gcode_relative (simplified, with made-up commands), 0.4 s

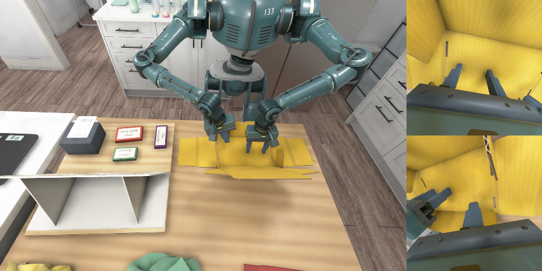R 460 -59 46, -5 37 -93, 9 -92 -37, 0. L 481 64 15, 8 0 -100, 5 -100 0, 55. Base. Camera 954 -128 660, -64 -4 -77, -7 100 2

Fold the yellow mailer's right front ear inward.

T1 G91 G1 X15.4 Y-11.6 Z34.5 A-8.5 B-5.0 C20.4 S50.2
